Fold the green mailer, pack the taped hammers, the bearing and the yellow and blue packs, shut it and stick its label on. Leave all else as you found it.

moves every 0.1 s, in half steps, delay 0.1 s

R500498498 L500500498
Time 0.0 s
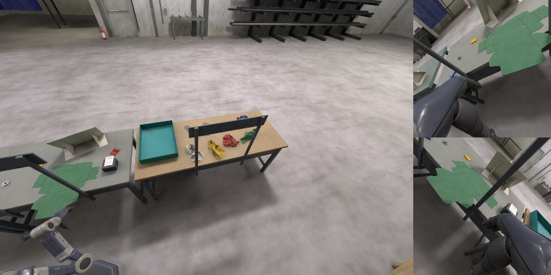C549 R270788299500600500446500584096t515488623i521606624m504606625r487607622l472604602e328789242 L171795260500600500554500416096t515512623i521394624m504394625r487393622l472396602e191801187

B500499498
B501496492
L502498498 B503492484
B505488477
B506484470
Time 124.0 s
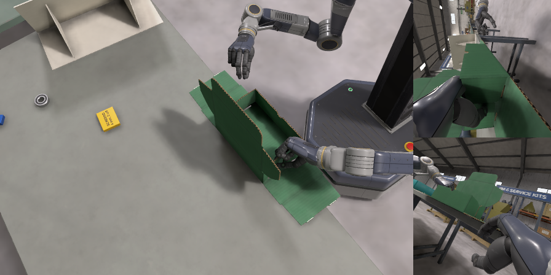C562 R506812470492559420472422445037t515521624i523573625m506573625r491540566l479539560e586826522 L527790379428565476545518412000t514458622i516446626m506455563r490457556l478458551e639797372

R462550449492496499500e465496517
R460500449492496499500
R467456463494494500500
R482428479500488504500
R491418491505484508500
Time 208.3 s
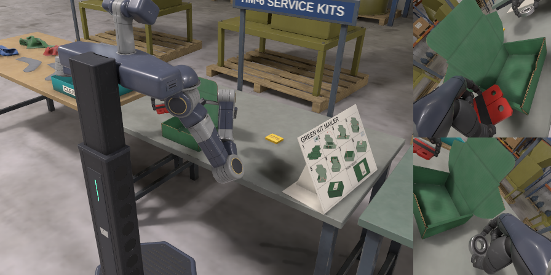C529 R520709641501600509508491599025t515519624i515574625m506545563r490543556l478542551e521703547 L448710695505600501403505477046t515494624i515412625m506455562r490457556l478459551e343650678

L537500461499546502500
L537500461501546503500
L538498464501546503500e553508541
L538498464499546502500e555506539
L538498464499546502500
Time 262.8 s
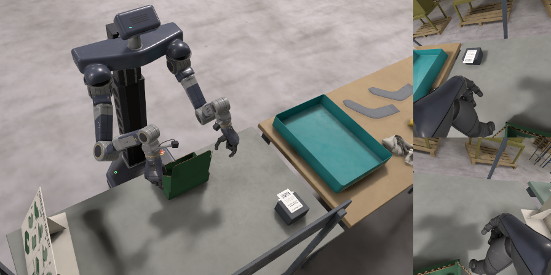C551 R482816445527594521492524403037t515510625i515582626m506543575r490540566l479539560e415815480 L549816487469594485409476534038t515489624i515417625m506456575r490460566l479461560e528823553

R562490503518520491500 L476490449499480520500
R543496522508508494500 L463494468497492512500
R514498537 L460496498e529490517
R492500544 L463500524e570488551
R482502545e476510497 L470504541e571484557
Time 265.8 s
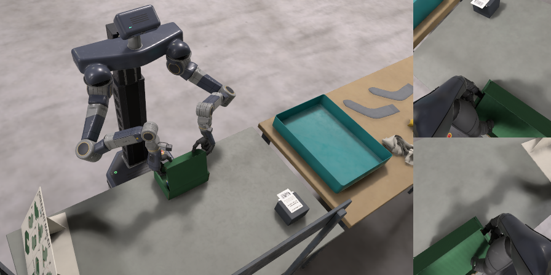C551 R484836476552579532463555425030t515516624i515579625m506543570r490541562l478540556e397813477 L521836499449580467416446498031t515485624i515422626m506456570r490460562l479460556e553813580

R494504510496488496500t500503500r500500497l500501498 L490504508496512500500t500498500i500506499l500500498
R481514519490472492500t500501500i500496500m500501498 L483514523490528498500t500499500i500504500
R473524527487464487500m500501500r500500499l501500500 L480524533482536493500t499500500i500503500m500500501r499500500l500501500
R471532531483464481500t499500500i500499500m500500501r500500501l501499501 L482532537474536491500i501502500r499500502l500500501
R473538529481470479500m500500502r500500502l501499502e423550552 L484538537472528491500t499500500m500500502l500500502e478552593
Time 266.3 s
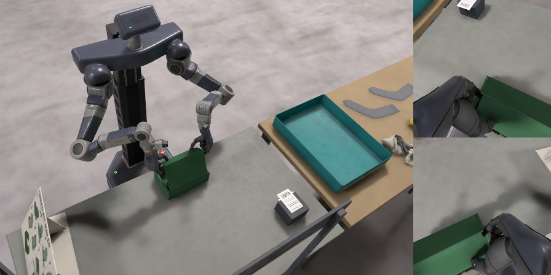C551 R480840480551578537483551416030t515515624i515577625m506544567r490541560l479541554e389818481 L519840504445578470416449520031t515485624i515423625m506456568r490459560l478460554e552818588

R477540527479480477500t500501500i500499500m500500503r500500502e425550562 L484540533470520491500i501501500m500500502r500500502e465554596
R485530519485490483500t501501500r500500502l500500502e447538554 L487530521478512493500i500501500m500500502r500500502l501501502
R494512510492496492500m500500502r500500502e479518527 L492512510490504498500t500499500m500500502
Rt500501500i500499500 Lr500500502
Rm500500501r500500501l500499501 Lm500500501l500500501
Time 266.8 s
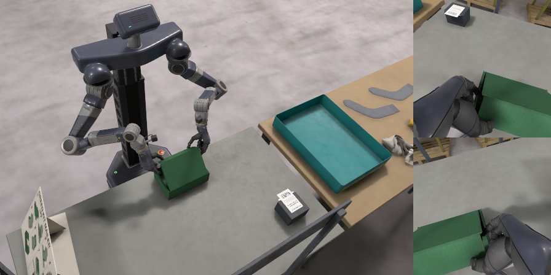C551 R475847485557575534502540408032t515514624i514578625m506544571r490541563l479540557e373828494 L516847510445575463418460540032t515486624i515422625m506456571r490459563l479461557e546829608

Ri501499500m500500501 Lm500500501
R498496500500498502500t500501500r500500501 Lt501500500
R492488492496490504500t500499500i501501500m500500501l500500501 L500500502t500501500i500499500m500500501r500500501
R491478482492486510500t500497500i501504500m500500502r500500502 L502500502t500504500i500495500m500500502l500500501
R499468482483494519500t500496500i500506500m500500502l500500502 Lt499504500i500493500r500500502
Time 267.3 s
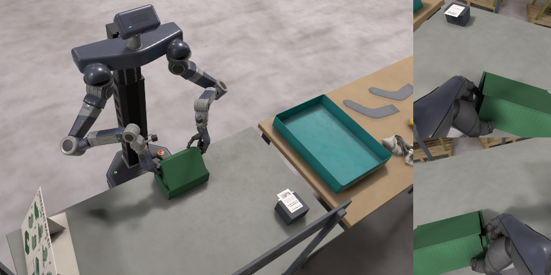C551 R474845483554577535505538408034t515513624i515579625m506544572r490541564l478539558e373827493 L516847510445575463418459540034t516488624i514422625m506456572r490459565l478461558e546829608

R513464487475502527500i500505500 L502500502i501494500
R521460489471508531500t500498500r500499501e583430430 Lt500501500i501496500l501500501
R522464493473506527500e585432446 L504500502i501497500
R522484503485492517500 L502500502
R519508511495478512500 L502500504500502500500t499498500
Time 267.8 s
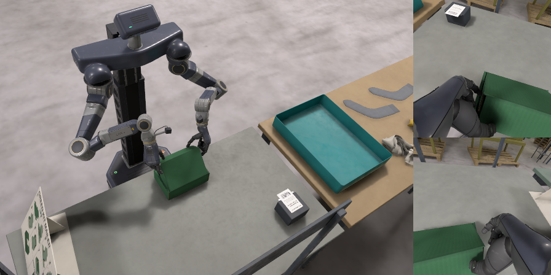C551 R477837479535592516497519402040t515509624i515585625m506544574r490540566l478539560e389811477 L516847511445575463418459539043t516493624i515414625m506456574r490459566l479461560e545829608

R517524519496470510500 L508500506502508502500t499497500i501503500
R517530521490470510500 L519496513504516504500t499491500i501509500m500500499r500500498l500500499
R519534521480474509500 L529486521504522498500m500500497r500500497l500500498
R521536521473478511500 L535474530501526488500t500501500i500498500m500500501r500501500l500501500
R521536519475482511500t503503500e538488494 L540464536499528474500t500504500l500500501
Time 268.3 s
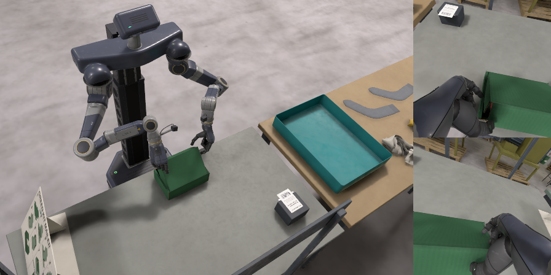C551 R483844483519597511521507402043t512506624i515585625m506544574r490540566l478539560e395809476 L521845514442576473423459549033t515486624i516421625m506456572r490459564l479461558e547827612

R517532517476488509500t504504500 L542462542496530464500i499495500
R507528518472496505500t505505501 L544466542496530460500e514460549
R499530524470500501500t506506501 L548472542496528458500e507462554
R495534530468502496500i501498501 L550474542494528458500e495470558
R495534528470502495500t504505501i501494501 L550476544494530460500e485478563
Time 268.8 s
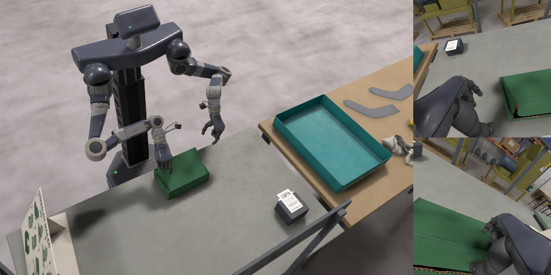C551 R484852488513598487528484405044t513506624i514588625m506544574r490540566l478539560e405808475 L535837526466592483430488571040t515491624i515415625m506456575r490460566l478461560e551816624

R497524520482502495500t502507500i502487500m500500499r500501498l501500498 L550476544496530460500e479480565
R497514512492502496500t500505500i501486500m500500498 L544480538496524464500e475486557
R498508508m500500497r500500498l500500498 L523488521497514480500
Rr500500498
Rl500501499
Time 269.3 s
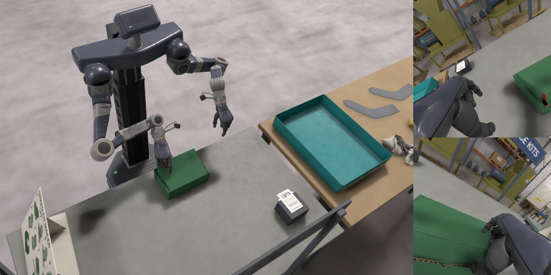C551 R484856490516595474526471408042t513509624i514588625m506544571r491540564l479539558e411810477 L547832535490598484446508584040t515491624i515415625m506456575r490460566l478461560e546812639

hold
L498500502
Ri501490500
R493500520506496504500t500502500i500495500
R486496539512490507500t500501500i500499500
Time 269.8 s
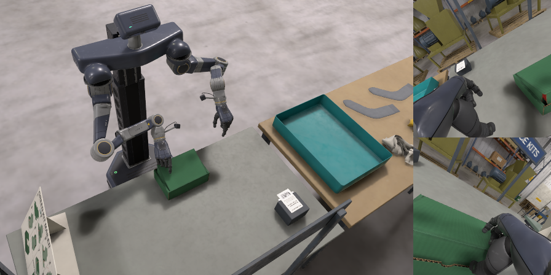C551 R484856491515595474526471408041t513509624i514587625m506544571r491541563l479540557e411810477 L547832535490598484446508584040t515491624i515415625m506456575r490460566l478461560e546812639

R484504543514488507500t500498500i500499500
R486518533514488507500i500499500
R489532523514488507500e484504499
R489536514512490505500i501496501e480502497 L498498500500500498500
R492526508508494502500i501495501
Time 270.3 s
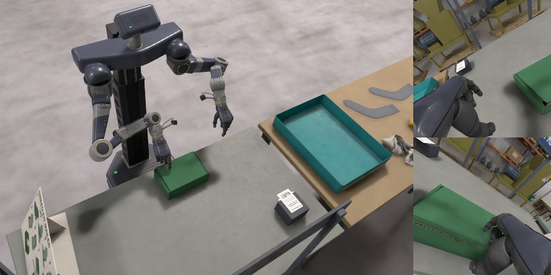C551 R481860499512598486538483409044t514509624i514591625m506544571r491541563l479540557e409812477 L547832535490598484446508584040t515491624i515415625m506456575r490460566l478461560e546812639

R496512504i501494501
hold
Ri501493500
R498502502t501500500i501495500m500500504r500500503l500499503 L496500502t500498500i500502500
R498480502t501508500i501489500 L475492489502514498500t500489500i500511500
R496448502t501510500i501486501 L445480469504532492500t500488500i500513500
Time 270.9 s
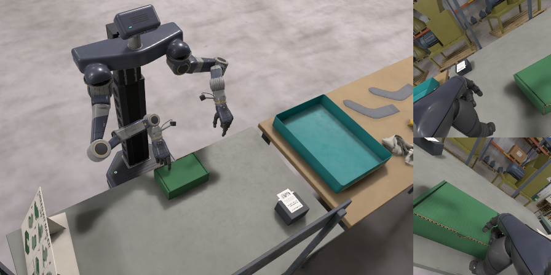C551 R481862500512599488539485409044t514508624i514590625m506544572r491541564l479540558e407812477 L547832535490598484446509584040t515490624i515416625m506456575r490460566l478461560e546812639

R496422492502498502500t501510500i500487500e499466486 L430474459505542488500t500489500i500511500e547464444
R495412480502494502500t501509500i500489500e491452482 L424472458505544488500t500495499i501506499m500500499r500499500
R490412457500492504500t500506500i500495500e465448478 L424472458503544488500t500502500i500501500
R483418433502490504500t500502500i500497500e435448483 L424474458501544488500t500499500i500502500
R482426417502490504500i500498500e422450488 L434478465500538490500t501483496i502517496m500500498r500500498l501500498
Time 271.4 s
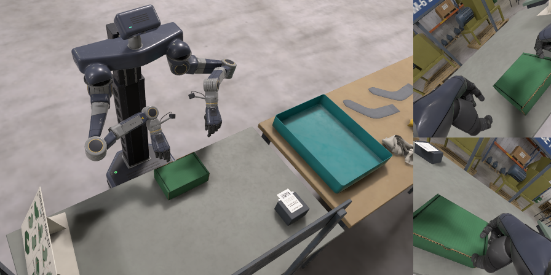C551 R480845497510599490543486411022t515521625i515572625m506544575r491541566l479539560e404803473 L531827526494599490476508597020t515477624i515430625m506456574r490460566l478461560e557803623

R480432409502490504500t501507498i501490498m500500498r500500499l500500498e422458496 L449482474500530492500t500497500i500501500m500500501r500501500l501500500
R480434407502490504500t500502500i500498500m500500499r499500500l500500499e430462503 L469488486500518494500r500500501
R480438409500490504500i500502500e438464505 Lr500500501l500500501
R487456435500492504500i499504501m500500501r500500501l500500501 L498498502
hold
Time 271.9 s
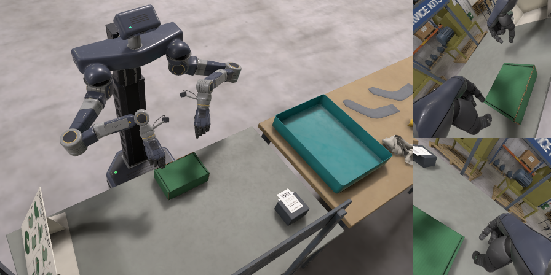C551 R475824470506600492552491415016t515525624i516568625m506544573r490540565l478539559e384791472 L518822519500600492504508600017t515475624i515431625m507456575r490460566l479461560e561798611

R498496498
hold
hold
hold
hold
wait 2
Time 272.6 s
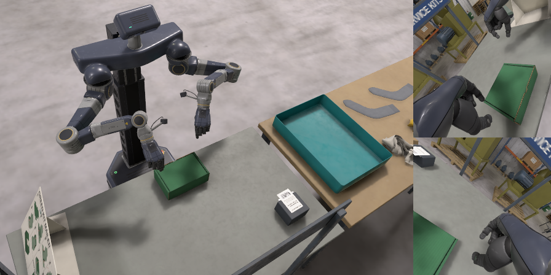C551 R474822467505600493554491416018t515524625i515570626m506544574r490540566l478539560e382790472 L518822519500600492504508600018t515476624i515431625m507456575r490460566l479461560e561798611

B501501501
L496498502 B504506505
B510515511
B516525518
L512504503 B522534524
B526542530
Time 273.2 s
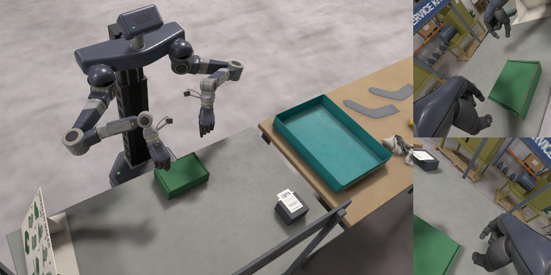C551 R484822468506600493556491418018t515524625i515570626m506544574r490540566l478539560e394790471 L526822521501600492501508600018t515476624i515431625m507456575r490460566l479461560e568798615

B530548534
B532552537
B533554539
B533554540
B533553539
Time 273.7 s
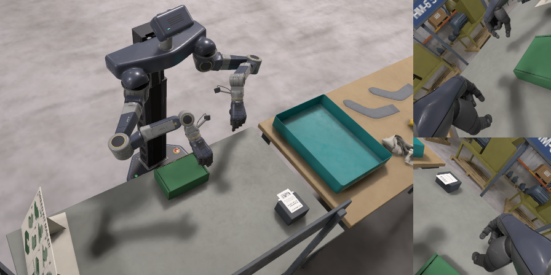C551 R532822477506600494567491426018t515524625i515570626m506544574r490541566l478539560e441790468 L567822535501600492488508599018t515476624i515431625m507456575r490460566l479461560e595798634

B532551537
B529547533
B525540529
R494498500500500498500 B521532524
B515524518
